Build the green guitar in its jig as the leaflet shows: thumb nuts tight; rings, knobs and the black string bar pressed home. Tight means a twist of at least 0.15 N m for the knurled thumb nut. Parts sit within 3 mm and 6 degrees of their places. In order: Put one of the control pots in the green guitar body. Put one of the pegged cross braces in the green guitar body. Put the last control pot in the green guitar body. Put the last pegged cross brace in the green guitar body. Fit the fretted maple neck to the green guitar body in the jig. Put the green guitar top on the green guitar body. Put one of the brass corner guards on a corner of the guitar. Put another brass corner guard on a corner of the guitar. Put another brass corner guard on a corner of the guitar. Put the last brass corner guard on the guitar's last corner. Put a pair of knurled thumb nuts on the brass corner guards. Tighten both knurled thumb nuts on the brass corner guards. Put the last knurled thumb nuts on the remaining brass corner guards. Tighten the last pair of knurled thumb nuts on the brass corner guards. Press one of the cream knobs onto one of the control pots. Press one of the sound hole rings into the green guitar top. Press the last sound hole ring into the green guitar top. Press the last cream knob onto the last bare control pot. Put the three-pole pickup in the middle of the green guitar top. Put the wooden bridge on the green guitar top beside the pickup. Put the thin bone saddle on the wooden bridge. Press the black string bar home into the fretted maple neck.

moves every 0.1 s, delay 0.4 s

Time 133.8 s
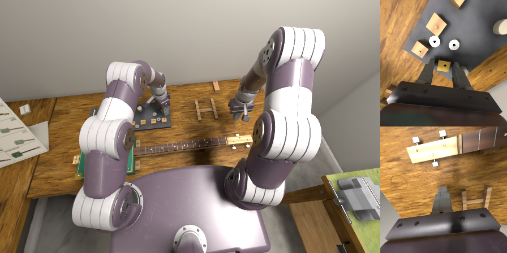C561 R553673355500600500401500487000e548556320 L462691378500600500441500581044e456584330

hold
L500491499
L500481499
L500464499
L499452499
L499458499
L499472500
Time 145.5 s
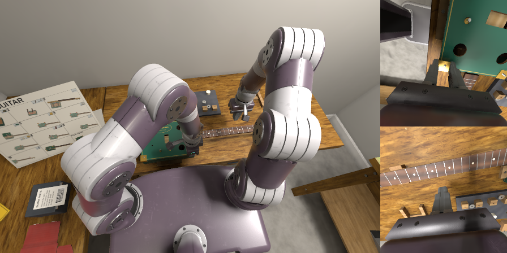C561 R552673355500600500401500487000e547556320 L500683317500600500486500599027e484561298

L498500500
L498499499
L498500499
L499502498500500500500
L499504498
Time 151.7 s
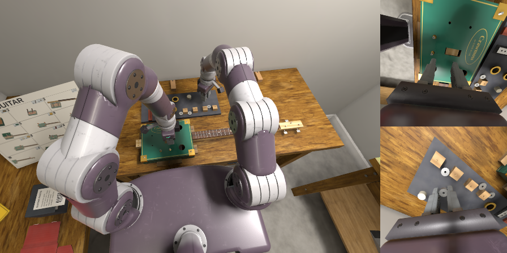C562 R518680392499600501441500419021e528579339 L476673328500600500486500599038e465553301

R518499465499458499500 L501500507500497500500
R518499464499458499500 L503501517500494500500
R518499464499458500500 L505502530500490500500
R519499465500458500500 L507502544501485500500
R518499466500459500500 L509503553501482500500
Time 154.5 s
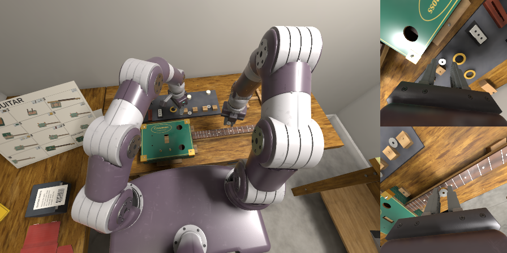C561 R543672347500600500597500475021e542553316 L484683373500600500440500580035e468579325

L499507499
L499502499
hold
hold
hold
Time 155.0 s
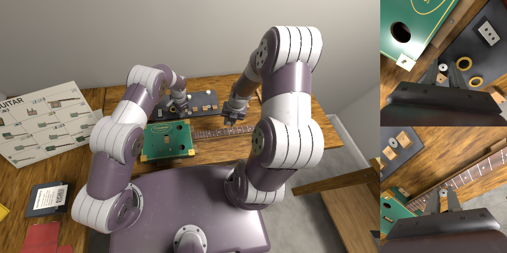C561 R543672347500600500597500475021e542553315 L485691374500600499440501580029e470586327

hold
L500499499501500500471
hold
L499499499500500500500
hold
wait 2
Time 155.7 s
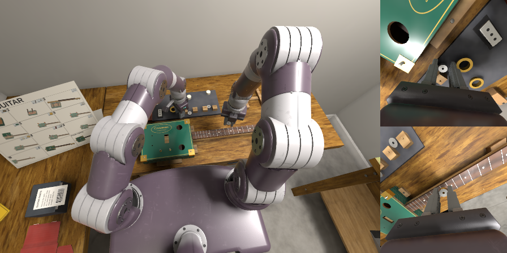C561 R543672347500600500597500475021e542553315 L485692374500600500440500580021e470586327

L500491499
L500481499
L499464499500498500500
L497452498500494500500
L493457496500485500500
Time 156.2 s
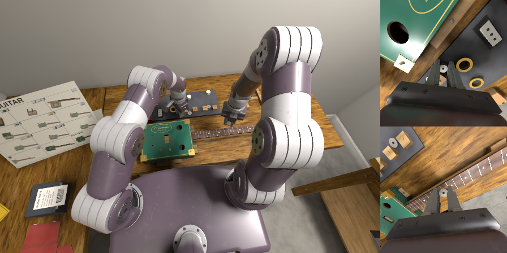C561 R543672347500600500597500475021e542553315 L485692374500600500440500580021e470586327

L490472494499476500500
R499499499 L486487492499467500500
L484495491499461500500
L483498491500458501500
L483499491500458501500
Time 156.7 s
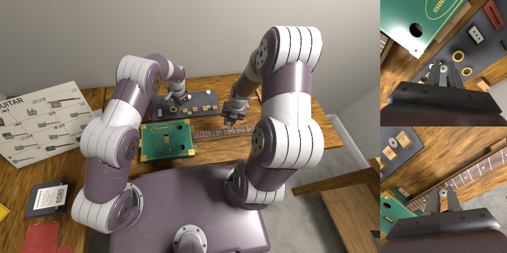C561 R543672347500600500597500475021e542553316 L484675373500600501432500574021e468573322

L483499490500458500500
L483499490500457500500
L483499490500458500500
L483499490500458501500
L483499490500457501500
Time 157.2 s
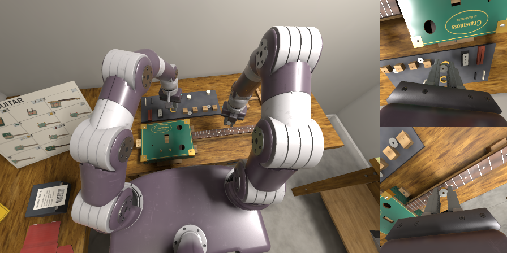C561 R543672347500600500597500475021e542553315 L476672369500600500401500514021e463568320

L483499491500457500500
L483499490500457500500
R499499499 L483499490500457500500
R496499499500499500500 L483499490500457501500
R491499501500497500500 L483499491500458501500
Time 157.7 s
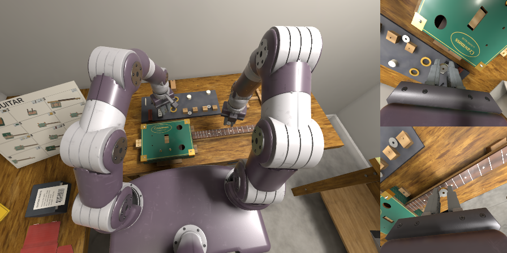C561 R543672347500600500597500475021e542553315 L468672365500600500419500441021e459565318

R478499504500493500500 L483499490500457501500
R465499506500489500500 L483499490500457500500
R450499509501484500500 L483499490500457500500
R441499511501482500500 L483499491500458500500
R437499511500481501500 L483499491500458501500
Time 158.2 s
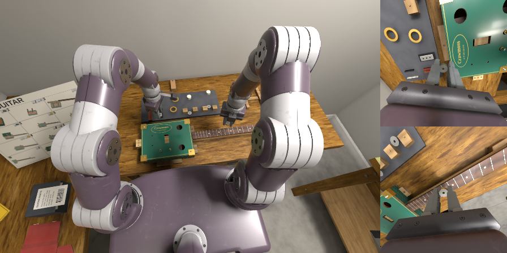C561 R542672347500600500597500476021e541553316 L459672361500600500483500401021e453562316

R439499511500481501500 L483499490500457501500
R447500510500483502500 L484499490500458501500
R455500508500486502500 L486499491500461501500
R466500506500489501500 L487499492500465500500
R477500504501493501500 L489499493500471500500
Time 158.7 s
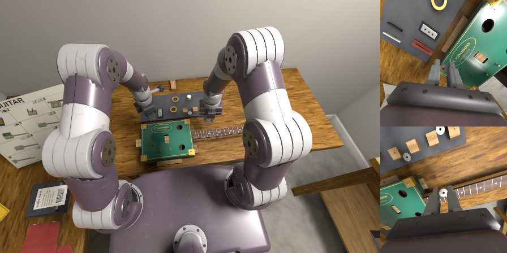C561 R517672352501600500600499503021e526556318 L450672356500600500557500418021e449560314

R487502502501496501500 L492499495500478501500
R494504501 L495500496500484501500
R499504500500499500500 L498502497500491500500
R501502499 L499504498
L500504499500499500500
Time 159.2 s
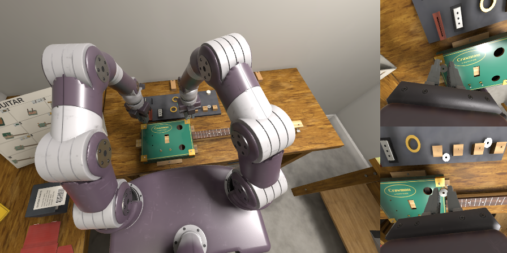C561 R496672357501600500597499526021e515560319 L443672352501600500596499471021e445558312

L500502499
hold
hold
hold
hold
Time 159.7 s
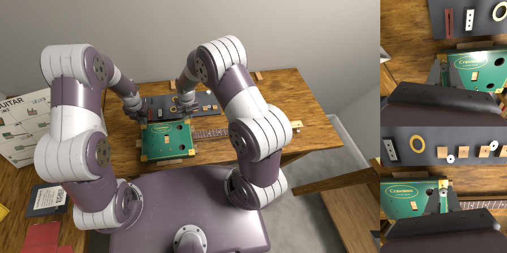C561 R494674357500600500596499528021e514562320 L441674351500600500599500486021e443559313

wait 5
R500500499
hold
L502500499
hold
hold
hold
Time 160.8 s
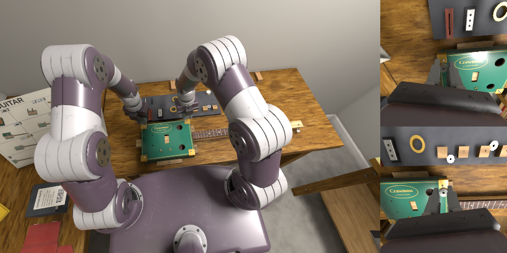C561 R494674357500600500596499528021e514562320 L441674351500600500599500486021e443559313

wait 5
R502499499
hold
hold
hold
R500500499 L500500499
R499502498 L500502499
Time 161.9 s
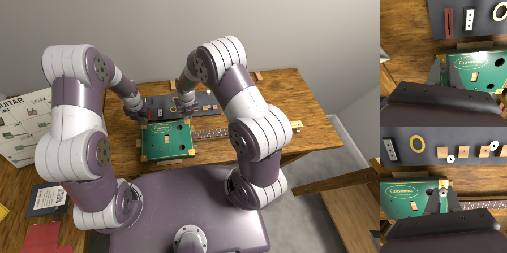C561 R494674357500600500596499528021e514562320 L441674351500600500599500486021e444559313

R499504497 L500504499
R500505497 L500505500
R500505498 L500505500
R500505498 L500505499
R500505499 L500505499
R500505499 L501505499
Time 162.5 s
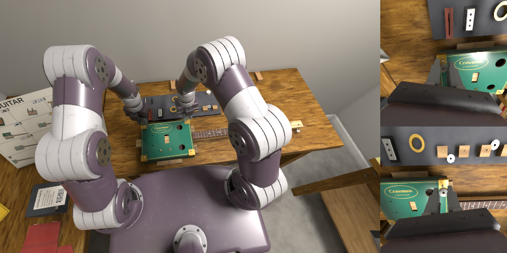C561 R494675357501600500596499528021e513562320 L441675351500600500599500486021e444560313

R501505499 L501505499
R501505499 L501505499
R501505499 L500505499
R500505499 L500505499
R500505499 L500505498
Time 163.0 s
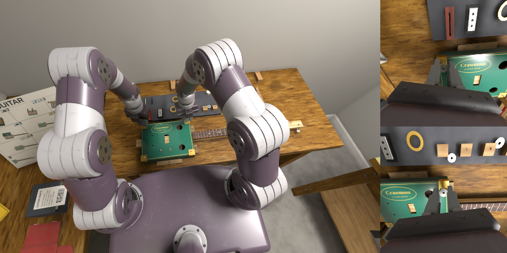C561 R494678356501600500596499528021e513564321 L441679352500600500599500486021e443562315

R500499499 L500499499
hold
hold
hold
L501498499
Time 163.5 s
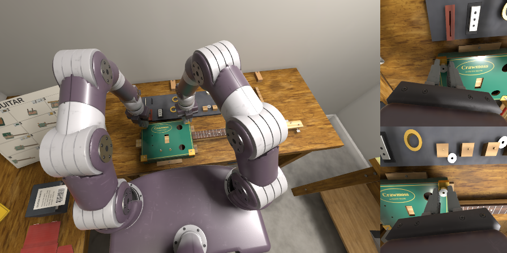C561 R494681356501600500596499528021e512566323 L441682352500600500599500486021e443565317

hold
hold
R501500499 L500500498
hold
L501500498
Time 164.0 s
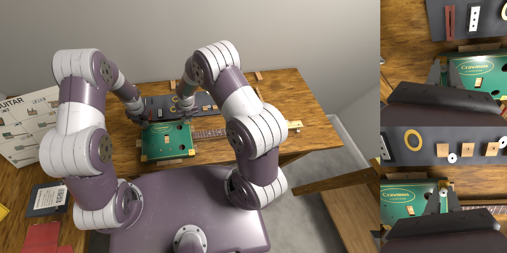C561 R494681356500600500596499528021e512566322 L441681352500600500599500486021e443564316

L501500499
hold
R501501499
R501503499 L500501499
R501505499 L500503499
R501499499 L501499499
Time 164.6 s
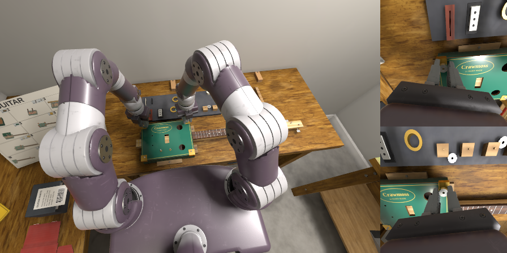C561 R494681356500600500596500528021e512566322 L441681351500600500599500486021e443564316

hold
hold
L500498499
hold
hold
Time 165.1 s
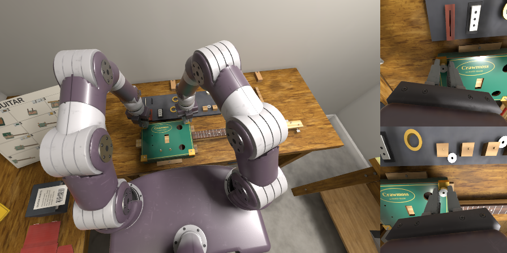C561 R494681356500600500596500528021e512566322 L441682352500600500599500486021e443565317

hold
L501500500
hold
hold
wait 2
L500500499
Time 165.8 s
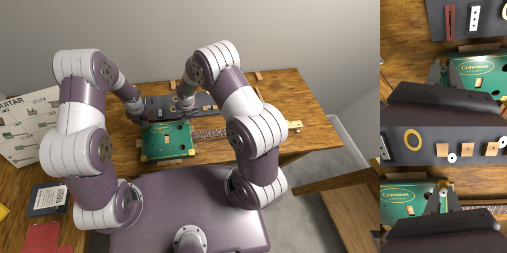C561 R494681356500600500596499528021e512566322 L441681352500600500599500486021e443564316

L500502499
L500504498
L500503499
L500499499
hold
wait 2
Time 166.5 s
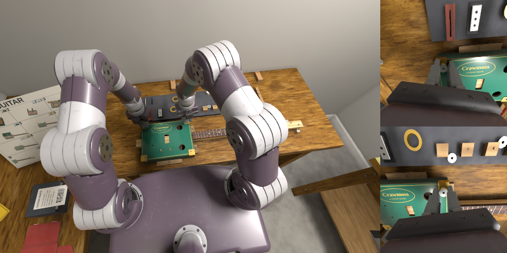C561 R494681356500600500596499528021e512566322 L441683352500600500599500486021e443565317

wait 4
R500500498
hold
hold
R500500499
hold
R501502500
R501504500
R500499499
hold
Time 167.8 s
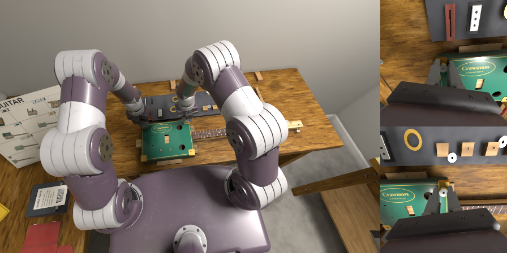C561 R494681356501600500596499528021e512566322 L441683352500600500599500486021e443565317

hold
hold
hold
hold
hold
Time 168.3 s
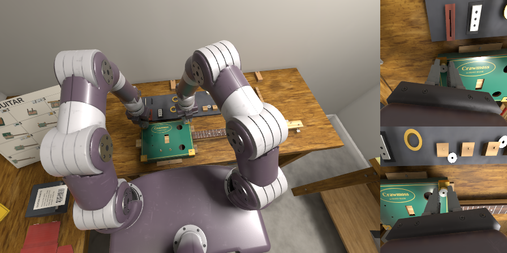C561 R494681356500600500596499528021e512566322 L441683351500600500599500486021e443565317

R501500500
R501500501
hold
R500500500
R499500499
R499500498
R500500497
R501500497
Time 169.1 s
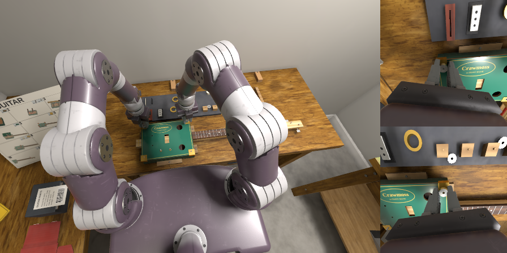C561 R494681357500600500596500528021e512566323 L441683352500600500599500486021e443565317

R502500498
hold
R503500499
R503500500
R502500500
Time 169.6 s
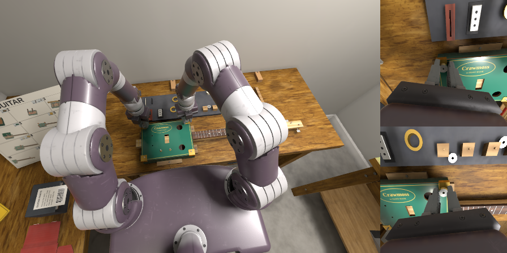C561 R494681356500600501596500528021e512566322 L441683351500600500599500486021e443565317

hold
hold
R500500499
R500502499
R500505499
R500499499
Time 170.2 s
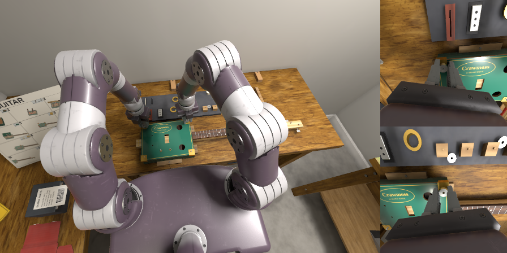C561 R494681356500600500596500528021e512566322 L441683352500600500599500486021e443565317

hold
hold
hold
hold
hold
